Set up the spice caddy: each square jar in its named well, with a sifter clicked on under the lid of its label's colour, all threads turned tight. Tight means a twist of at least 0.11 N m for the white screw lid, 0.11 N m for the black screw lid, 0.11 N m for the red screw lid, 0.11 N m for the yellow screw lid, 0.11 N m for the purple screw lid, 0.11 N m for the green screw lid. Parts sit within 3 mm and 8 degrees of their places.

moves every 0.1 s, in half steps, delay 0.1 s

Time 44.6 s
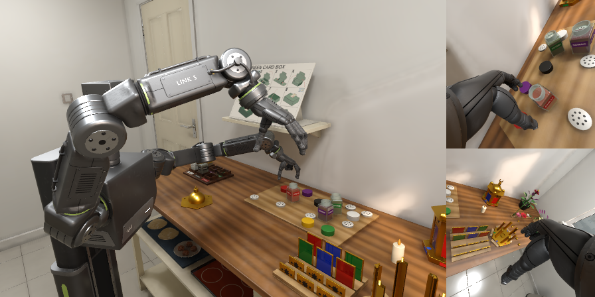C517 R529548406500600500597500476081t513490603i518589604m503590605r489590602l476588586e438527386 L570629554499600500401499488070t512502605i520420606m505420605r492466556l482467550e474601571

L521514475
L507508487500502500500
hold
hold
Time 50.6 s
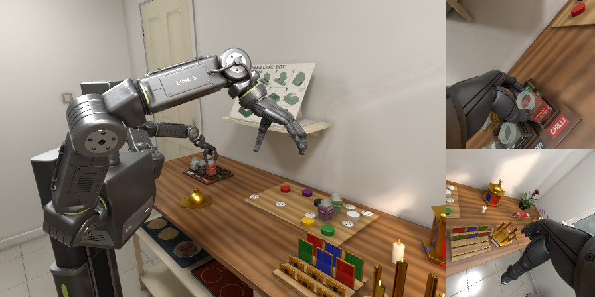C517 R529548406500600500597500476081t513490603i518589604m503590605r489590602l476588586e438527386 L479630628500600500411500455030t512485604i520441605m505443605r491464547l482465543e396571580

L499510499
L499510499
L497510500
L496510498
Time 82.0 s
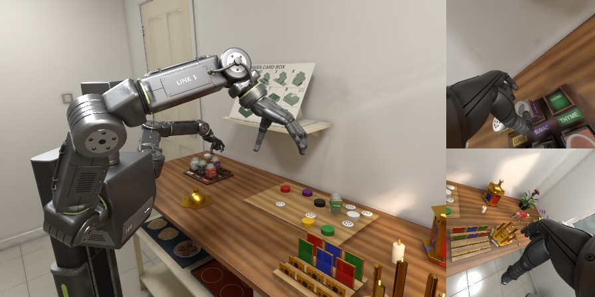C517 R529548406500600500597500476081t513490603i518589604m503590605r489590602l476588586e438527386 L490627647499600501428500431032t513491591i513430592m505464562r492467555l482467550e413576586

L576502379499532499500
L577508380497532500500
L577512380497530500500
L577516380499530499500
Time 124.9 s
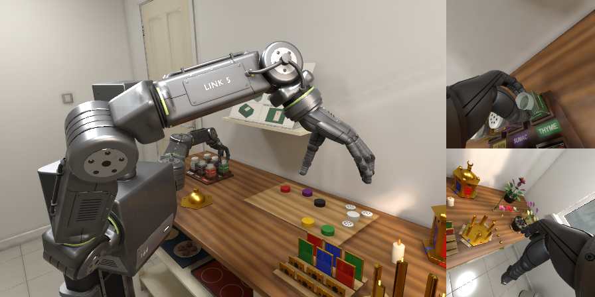C517 R545548367500600500595500468081t513490603i518589604m503590605r489590602l476588586e453527354 L497636641500600500432500427035t512486605i520440605m505437606r491464547l482465543e449587558

L513456476500506500500t501508500i500490500m500492500r500501503l500501503
L528460457500510500500t501513500i500486500m500488500
L547472431500514500500t501513500i500484500m500486500r500502506l501502505
L565484408499520499500m500491500r500501503l500500503e463458490
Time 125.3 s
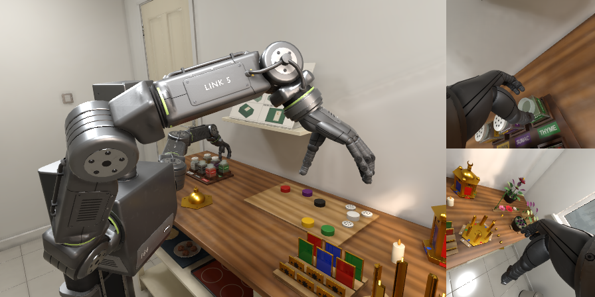C517 R545548367500600500595500468081t513490603i518589604m503590605r489590602l476588586e453527354 L499630638499600500430500428052t512494605i520430606m505428606r491465549l482466545e447583558

L577494395499522499500m500496499l500500502
L582500386499524499500r500500502l500500501
L584506385499526499500i500499500r500501502l500500501
L584510385499526499500r500500502
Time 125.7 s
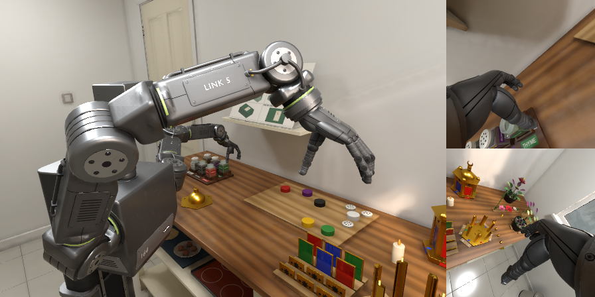C517 R545548367500600500595500468081t513490603i518589604m503590605r489590602l476588586e453527354 L511628623499600501422500437070t513502605i520420606m505420605r491466552l482466548e441576556

L584512385499526499500r500500502l501500501
L584512385499526499500
L584512385499526499500
L584512385499526499500l500501501
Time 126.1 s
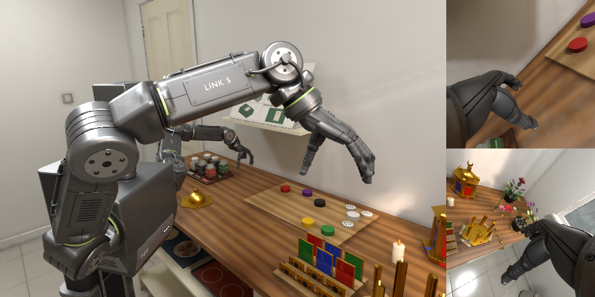C517 R545548367500600500595500468081t513490603i518589604m503590605r489590602l476588586e453527354 L526630604500600501414500449071t513502605i520419606m505420605r492466555l482467549e442572555

L582512386499524499500
L582512386499524499500
L582512386499524499500
L582514386500526500500
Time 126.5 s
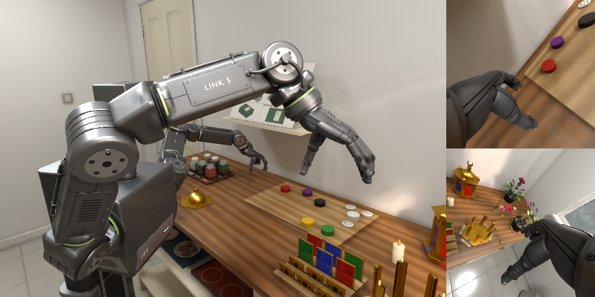C517 R545548367500600500595500468081t513490603i518589604m503590605r489590602l476588586e453527354 L540632586500600501408500462071t513502605i520419606m505420605r492466555l482467550e449572556

L582514386500526500500
L582512386499526499500
L582512386499524499500
L582510386499524499500
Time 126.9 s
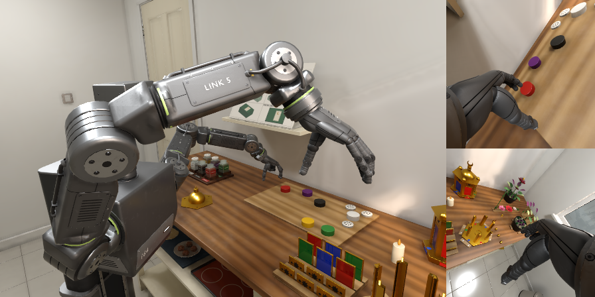C517 R545548367500600500595500468081t513490603i518589604m503590605r489590602l476588586e453527354 L555635567499600501403500475071t513502605i520419606m505420605r492466555l482468550e459575556

L582512386499524499500
L584512388499524499500
L584512388499526499500
L582512389500526500500
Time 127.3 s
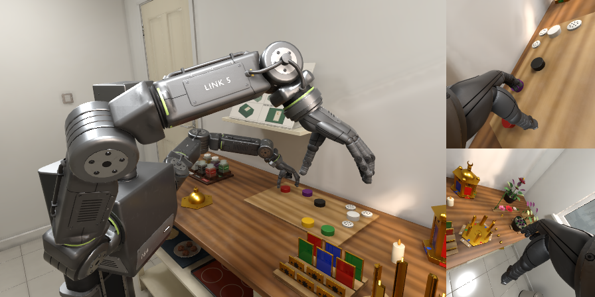C517 R545548367500600500595500468081t513490603i518589604m503590605r489590602l476588586e453527354 L569637549500600500401500489071t513502605i520419606m505420605r492466555l482468550e472583555

L581512388501526499500
L582512386501524499500
L582510386500524497500e595560440
L582510386499524499500e598550429
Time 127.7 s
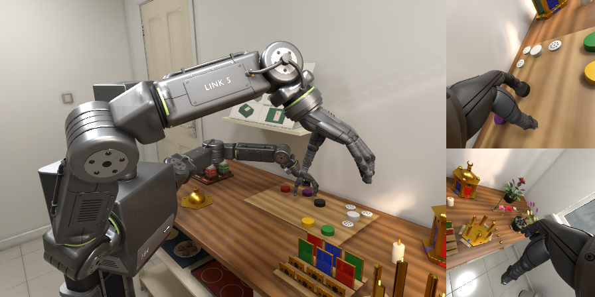C517 R545548367500600500595500468081t513490603i518589604m503590605r489590602l476588586e453527354 L584640531499600500400499504071t513502605i520419606m505420605r492466555l482468550e488594549

L582510386499524499500
L582510386501524499500
L580510389501524499500
L575512396501522499500
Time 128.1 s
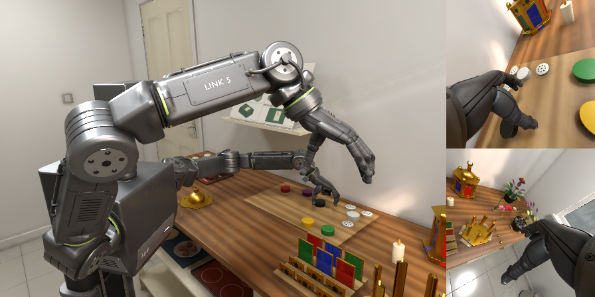C517 R545548367500600500595500468081t513490603i518589604m503590605r489590602l476588586e453526354 L598642512499600500402499518071t513502605i520419606m505420605r492466555l482468550e504602537

L562512411500520497500
L547512431500516497500
L531512454
L518510472
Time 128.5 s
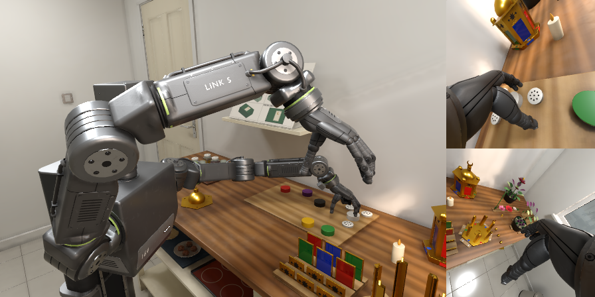C517 R545548367500600500595500468081t513490603i518589604m503590605r489590602l476588586e452526354 L610644497499600500404499530071t513502605i520419606m505420605r492466555l482468550e516605522

L507508487501502499500
hold
hold
hold
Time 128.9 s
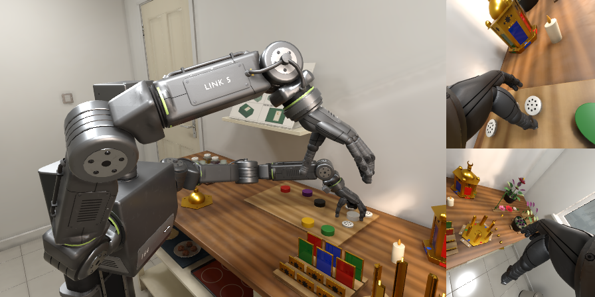C517 R545548367500600500595500468081t513490603i518589604m503590605r489590602l476588586e452526354 L613646494500600500405500532071t513502605i520419606m505420605r492466555l482468550e518606517

hold
Lm500501500
Lt500502500i498497500m499510499
Lt500505499i495494499m499533485
Lt500507499i494493499m499538469
Lt500506499i495495499m500529461
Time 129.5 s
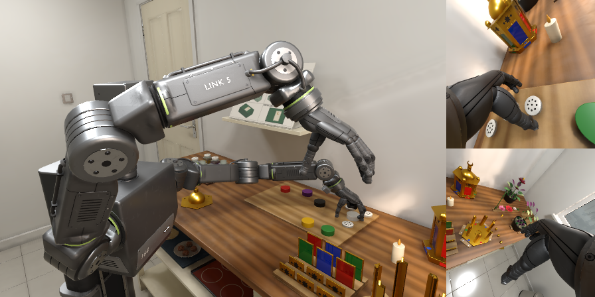C517 R545548367500600500595500468081t513490603i518589604m503590605r489590602l476588586e452526354 L613646494500600500405500532067t513504605i518416605m505434602r492466555l482468550e518606517

Li498498499m500512474
Li498499500m500503491
Lm501501496
hold
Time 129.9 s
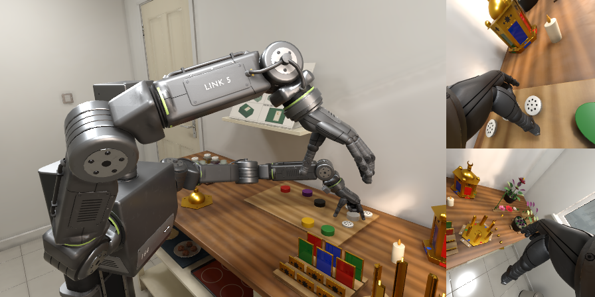C517 R545548367500600500595500468081t513490603i518589604m503590605r489590602l476588586e452526354 L613646494500600500405500532061t513510603i513411604m504463565r492466555l482468550e518606517

L496502498t500495501i500509499
L496510498t500491500i500512494
L496518498t500489495i500511492
L497524497t500487488i500507491
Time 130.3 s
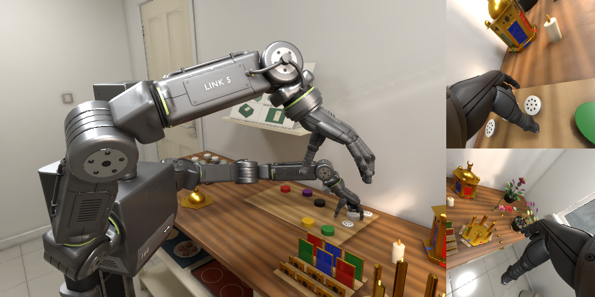C517 R545548367500600500595500468081t513490603i518589604m503590605r489590602l476588586e452526354 L613647494500600500405500532051t513505604i513421603m505463563r492466555l482468550e518606517

L497526497t500490488i500504494
L497526497t500496493i500503495
L496526498t500499500i500501500
L497526500t500496500i501505499m500500499r500500499l500500499
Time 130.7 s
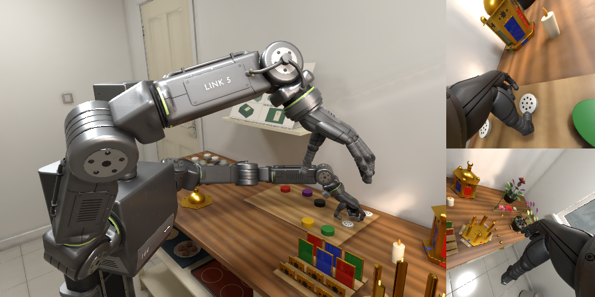C517 R545548367500600500595500468081t513490603i518589604m503590605r489590602l476588586e452526354 L613651493500600500405500532033t513492593i513429593m505463562r492466555l482468550e518608517

L497524500t500499499i500501499m499500500r500499500l501500500
L496522498r500499500
L496516498r500500501
Li500499500
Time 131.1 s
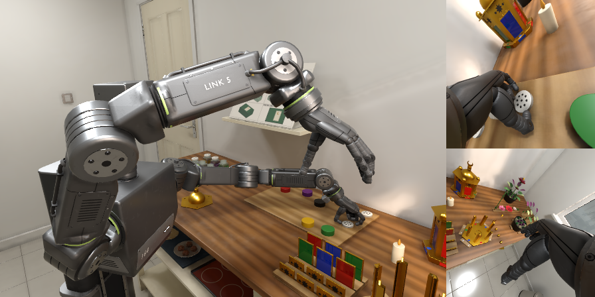C517 R545548367500600500595500468081t513490603i518589604m503590605r489590602l476588586e452526354 L613656493500600500405500532031t513491592i513431592m505463562r492466555l482467550e518610516

Lt500501500i500499500m501500500
hold
Lt500502500
hold
Lt500499499i500502500
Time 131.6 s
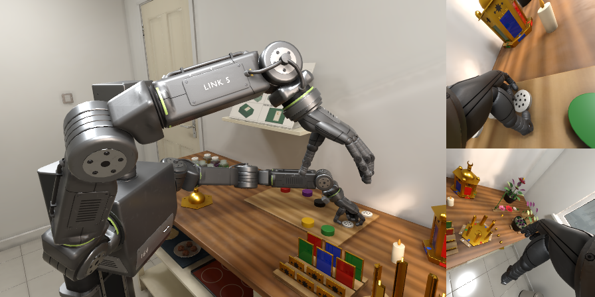C517 R545548367500600500595500468081t513490603i518589604m503590605r489590602l476588586e453526354 L612656493500600500405500532031t512490591i513431591m505463562r492466556l483468550e518610516

Lt501493499i501508500
Lt502488499i502512500
Lt502488500i501512501
Lt501495501i500502501
Lt499500499i500502499m500500499r500500498l500499499
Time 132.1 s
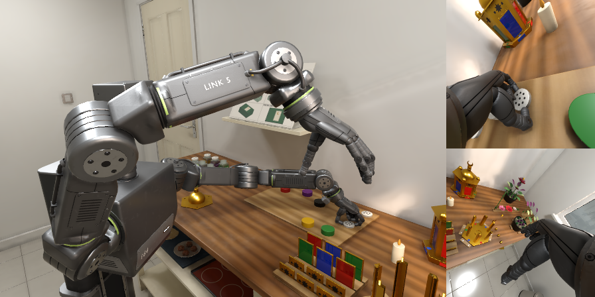C517 R545548367500600500595500468081t513490603i518589604m503590605r489590602l476588586e453526354 L613656493500600500405500532022t513485591i514437591m505463562r492466556l483468550e518610516

L497502500m500500497l500500498
L497484500r500500497l500500498
L496462501t500498500i500504500m500500497l500500498
L487446512500498500500m500500497r500500498l500500498
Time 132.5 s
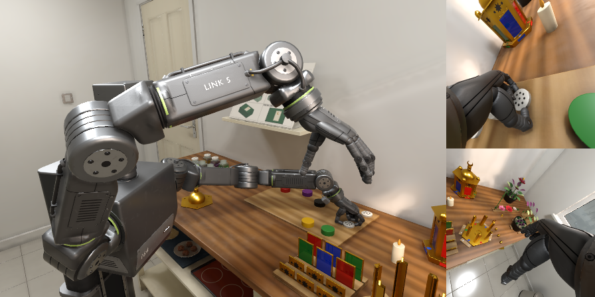C517 R545548367500600500595500468081t513490603i518589604m503590605r489590602l476588586e453526354 L613656493500600500405500532023t513485590i513436591m505463560r492466554l482467549e518610516

L474442525500494500500e483474541
L455452554500486500500t501497499m500500498r500500498l500499498
L436462577500480500500
L422474598500474500500
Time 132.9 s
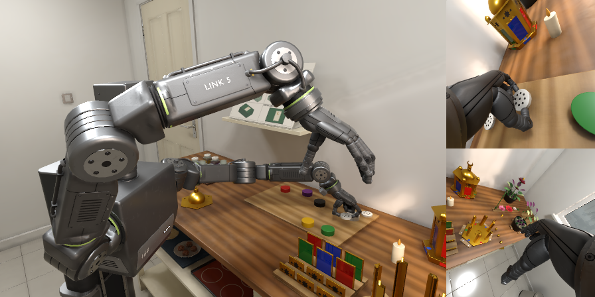C517 R545548367500600500595500468081t513490603i518589604m503590605r489590602l476588586e452526354 L609648497500600501404500529023t513486591i513437591m506463557r492466552l482467546e515606522

L415480608499472501500
L411482612499472501500i501504499m500500499r500499499
L409482613499472501500
L408484612500472500500
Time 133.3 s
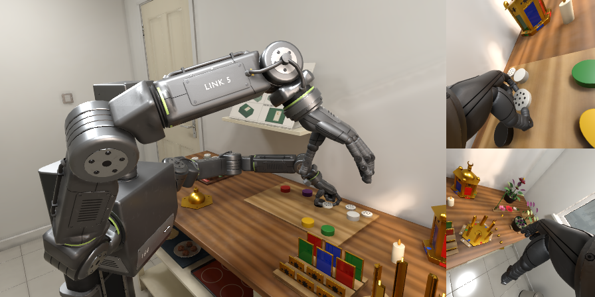C517 R545548367500600500595500468081t513490603i518589604m503590605r489590602l476588586e453526354 L596644514500600500401500514023t514485590i513436591m506463556r492466550l482466545e501602539

L409484613500470500500
L408484615500470500500
L408484615500470503500
L409484613500472503500
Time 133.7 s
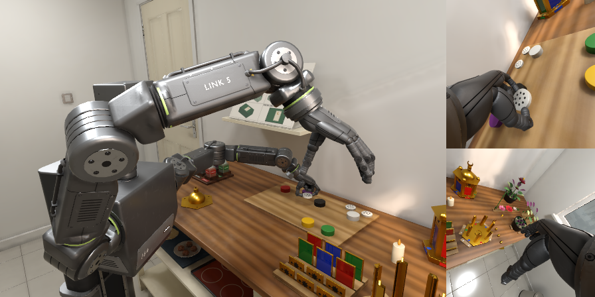C517 R545548367500600500595500468081t513490603i518589604m503590605r489590602l476588586e453526354 L582642533501600500400501497023t514485590i514436591m506463556r492466550l482466545e485593551

L409482613500472503500
L409482613500472500500e417440517
L409482613500470500500t499498500
L409484613500470500500
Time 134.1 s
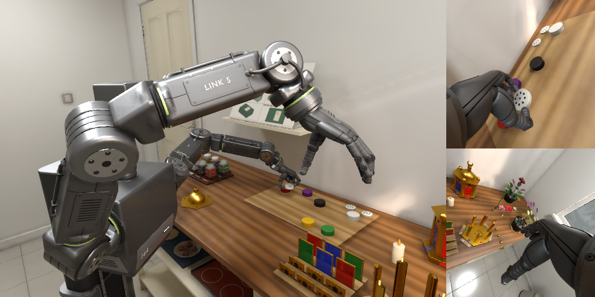C517 R545548367500600500595500468081t513490603i518589604m503590605r489590602l476588586e453527354 L567640552500600500402500481023t514485590i514436591m506463556r492466550l482466545e470580555

L409484613501470501500
L411484612501472501500
L411482612501472501500
L411484612500470500500
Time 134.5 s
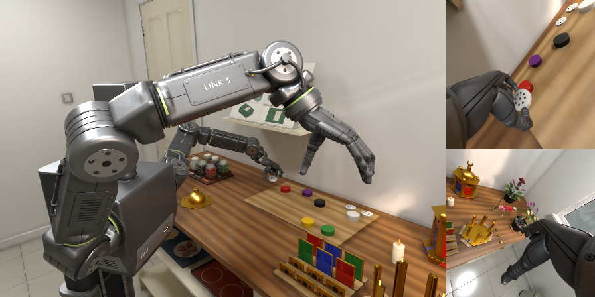C517 R545548367500600500595500468081t513490603i518589604m503590605r489590602l476588586e453527354 L552637571500600500406500465023t513485591i514436591m506463556r492466550l482466545e458573556

L409484613500470500500
L409484613500470500500
L410484615501472501500
L411484612501472501500
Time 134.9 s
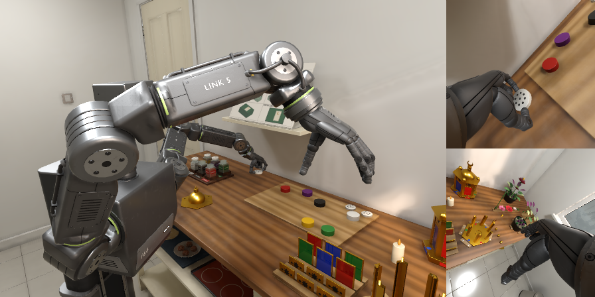C517 R545548367500600500595500468081t513490603i518589604m503590605r489590602l476588586e453527354 L537635590501600500414500449023t513485591i514436591m506463556r492466550l482466545e449569555

L411484612501470501500
L411482612500470500500
L409482613500470500500
L409484613501472501500
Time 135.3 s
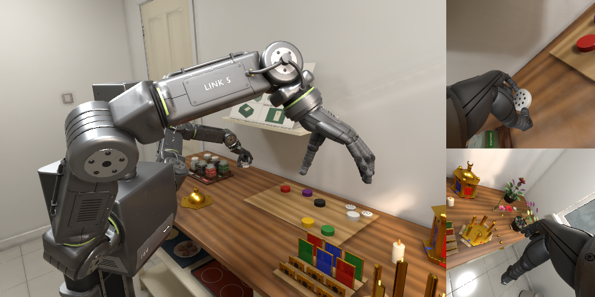C517 R545548367500600500595500468081t513490603i518589604m503590605r489590602l476588586e453527354 L522632609500600500423500436023t513485591i514436591m506463556r492466550l482466545e443570555

L411486612501472501500
L413492609501472501500
L418496602503472500500
L428506587503476500500
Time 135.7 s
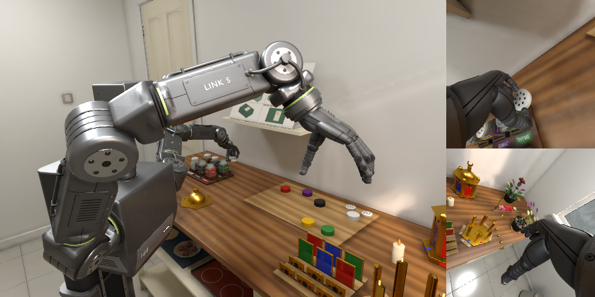C517 R545548367500600500595500468081t513490603i518589604m503590605r489590602l476588586e453527354 L508630627500600499435499424023t513485591i514436591m506463556r492466550l482466545e442574556

L446512568503482500500
L465516541501488501500
L481516524
L491512508
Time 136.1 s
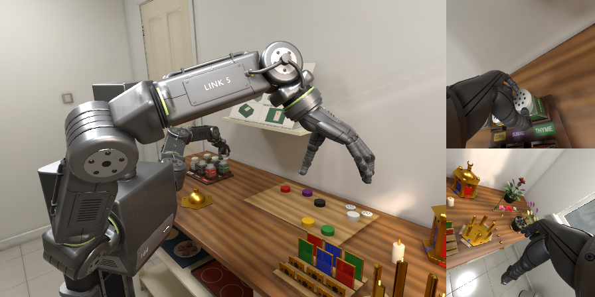C517 R545548367500600500595500468081t513490603i518589604m503590605r489590602l476588586e453527354 L497632640500600500444500417023t513485591i514436591m506463556r492466550l482466545e446580557

hold
hold
hold
L496500498
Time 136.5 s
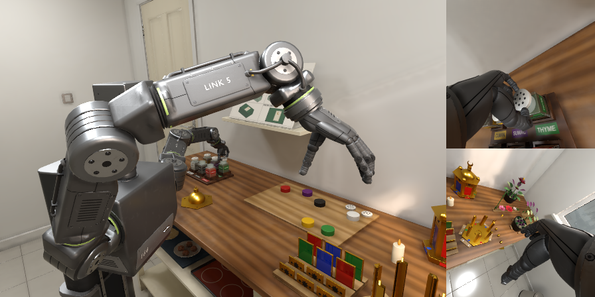C517 R545548367500600500595500468081t513490603i518589604m503590605r489590602l476588586e453527354 L496634641500600500445500416023t513485591i514436591m506463556r492466550l482466545e447582557

L494500497
L493502498
L494504497
L496506498
L497508497
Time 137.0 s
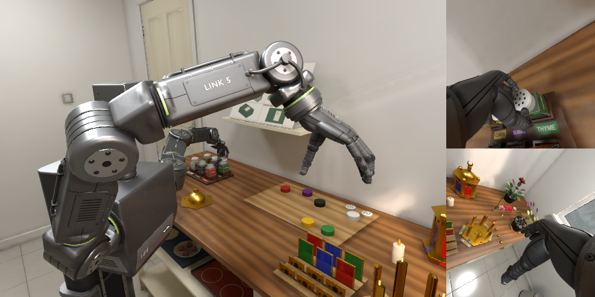C517 R545548367500600500595500468081t513490603i518589604m503590605r489590602l476588586e453527354 L496635641500600500445500416023t513485591i514436591m506463556r492466550l482466545e447582557

L497508497
L497506497
L496504498
L497504500
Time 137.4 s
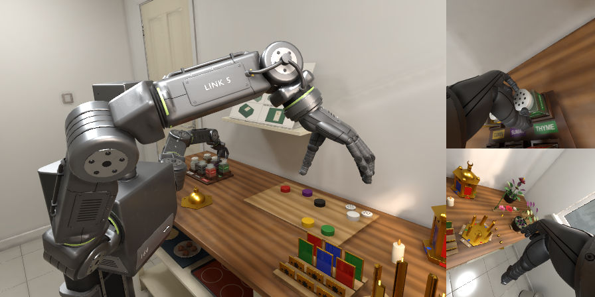C517 R545548367500600500595500468081t513490603i518589604m503590605r489590602l476588586e453527354 L496636641499600500445500416023t513485591i514436591m506463556r492466550l482466545e447583558

hold
hold
hold
L497498497i500503499
Lt500499500i500501500
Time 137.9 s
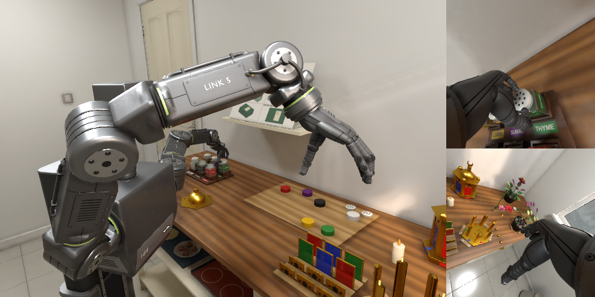C517 R545548367500600500595500468081t513490603i518589604m503590605r489590602l476588586e453527354 L496637641500600500445500416023t513485591i514436591m506463556r492466550l482466545e447583558

L497496497t500501500i500499500
Lt500502500i500499500
Lt499502500i500498500
L499494499t500503500i500498500
L500486500t500503500i500497500
L500480500t500502500m500500503r500500502l500500501
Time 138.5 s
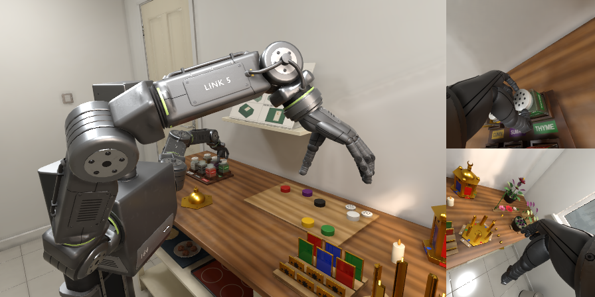C517 R545548367500600500595500468081t513490603i518589604m503590605r489590602l476588586e453527354 L496637641499600500445500416027t512488591i514434591m506463556r492466550l482466545e447583558

L500482500i499498500m500500505r500501503l500501503
Lm500500505l500501503
Lm500500504r500501502l500501503
Lr500500502
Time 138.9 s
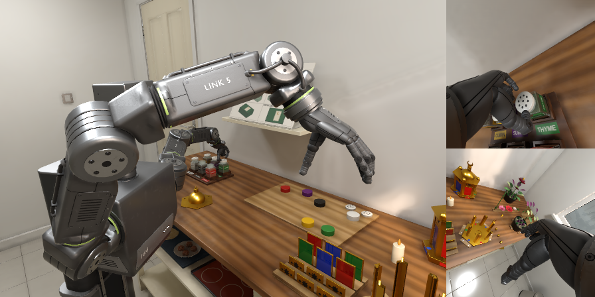C517 R545548367500600500595500468081t513490603i518589604m503590605r489590602l476588586e453527354 L496634641499600500445500416030t513490591i513432591m506463560r492466553l482467548e448582558

hold
hold
L496500498t501494500i501506500r500500501l501500501
L496502498t501489500i501511500
L497504500t500496500i500502500
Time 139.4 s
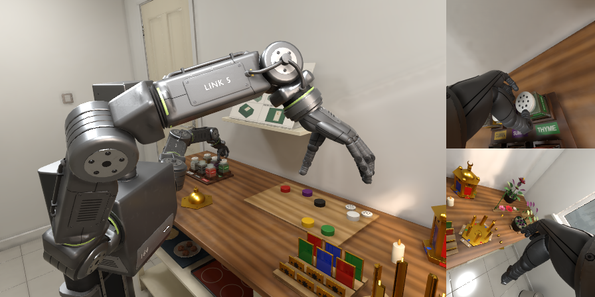C517 R545548367500600500595500468081t513490603i518589604m503590605r489590602l476588586e453527354 L496634642499600500445500416026t513487591i513434591m506463562r492467555l482467550e448582558

Lt500496499i500503499m500500499r500499499l500500499
L499502499t500501500i500504500m499500500r500500501l500499500
L497504497t501500500i501505500r500500501l500499500
L497508497t501499500i500504500m500500501l500500501
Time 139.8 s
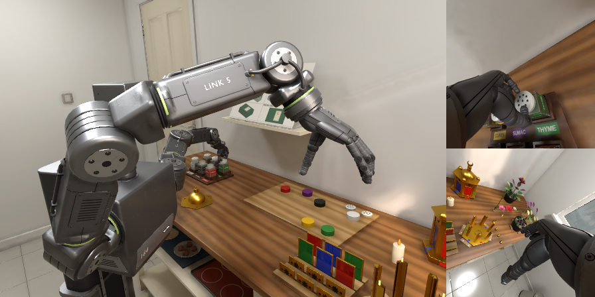C517 R545548367500600500595500468081t513490603i518589604m503590605r489590602l476588586e453527354 L496635642500600500445500416018t513482590i514440591m505463562r492466555l482467550e448583558

L497514497t501496500i500499500
L499522499i500500501
L499528499t501498500i501504500m500500499r500500499l500500499
L500532500t501497500i501506499m500500498r500500498l500500498
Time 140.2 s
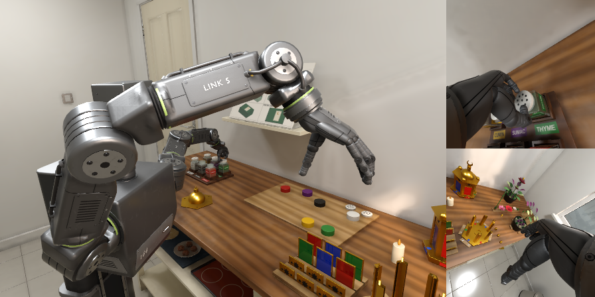C517 R545548366500600500595500468081t513490603i518589604m503590605r489590602l476588586e453527354 L496635641500600501445501416017t513481589i514439591m505463562r492466556l482467551e448583558

L501536501m500500497r500500497
Lm500500497l500500498
Lr500500498l500500498
hold
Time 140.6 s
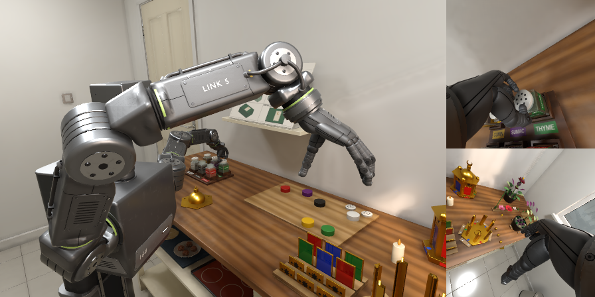C517 R544549365500600500595500468081t513490603i518589604m503590605r489590602l476588586e453527354 L496636641500600501445501416017t513480587i514437589m505463559r492466553l482467548e448584558

hold
L500496500t501500503i501506502m500500499r500499499l500499499
L503466494t500504504i500501503m500500501r500500501l500500501
L516450485t499509504i499495503m500500503r499500503
L532444467t499511502i498491501m500500504r500500504
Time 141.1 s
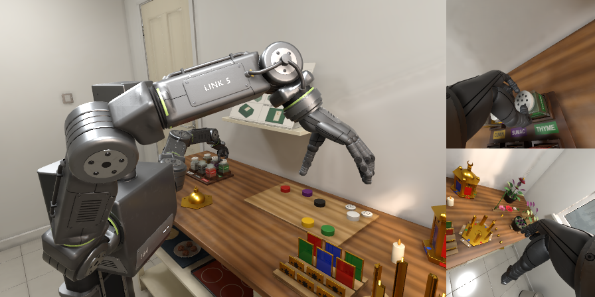C517 R545548367500600500595500468081t513490603i518589604m503590605r489590602l476588586e453527354 L497634641499600500445500416018t513482591i514439591m505463559r492466552l482467547e447583558

L554454441i499492500r500500502l500500501
L574472421501498499500r500500501l500500501e500440489
L587490409l501500502
L590506403
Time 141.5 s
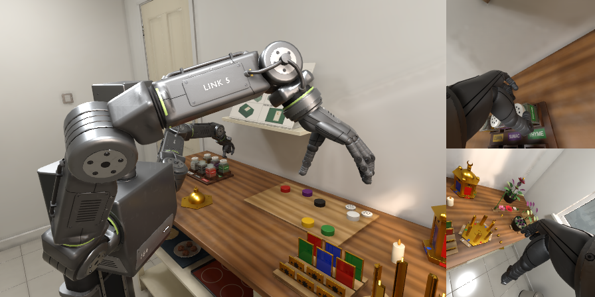C517 R545548366500600500595500468081t513490603i518589604m503590605r489590602l476588586e453527354 L506627632499600501446500416032t513492592i513430592m505463562r492466555l482467549e445574556

L589516399
L588520395499500499500
L585522392
L586522393499498499500
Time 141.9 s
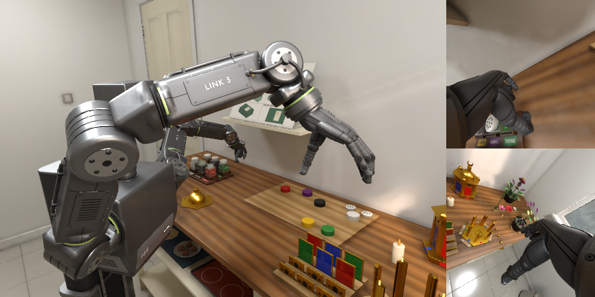C517 R545548367500600500595500468081t513490603i518589604m503590605r489590602l476588586e453526354 L522630616499600501446500416033t513492592i513430592m505463562r492466555l482467550e449566554

L586522396
L590522401
L593524404
L597524408
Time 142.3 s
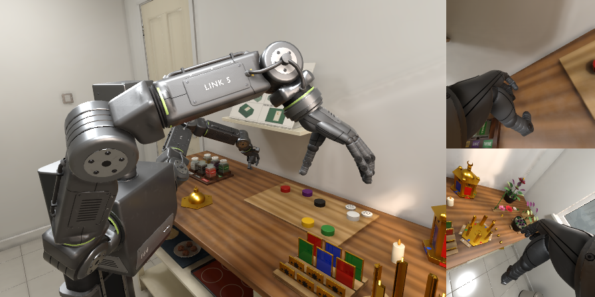C517 R545548367500600500595500468081t513490603i518589604m503590605r489590602l476588586e453526354 L537634599499600501447500415033t513492592i513430592m505463562r492466555l482467550e457564553

L604524415499498499500
L610522424
L616522434
L620522444
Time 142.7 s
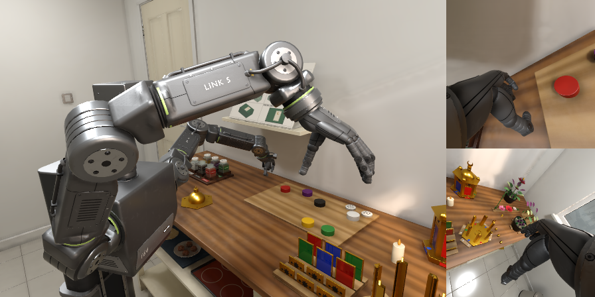C517 R545548367500600500595500468081t513490603i518589604m503590605r489590602l476588586e453526354 L555638585499600500448500415033t513492592i513430592m505463562r492466555l482467550e468572554

L619522457
L614522469
L597520480501498499500
L575516487
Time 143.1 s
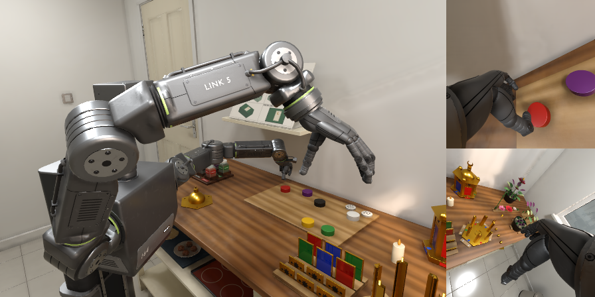C517 R545548367500600500595500468081t513490603i518589604m503590605r489590602l476588586e453526354 L575641579500600499448499415033t513492592i513430592m505463562r492466555l482467550e485593551

L553510492
L534504495
L517500498
hold
